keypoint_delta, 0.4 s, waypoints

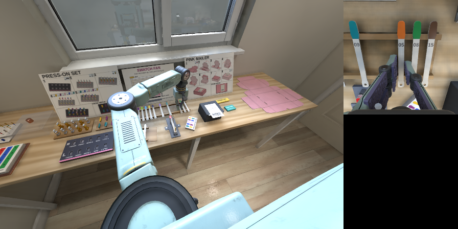R 56 558 586, 0 100 0, 96 0 26, 14. Base. Camera 589, 0 74 67, 100 0 0

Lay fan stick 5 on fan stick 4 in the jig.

R500500500508500502492500498
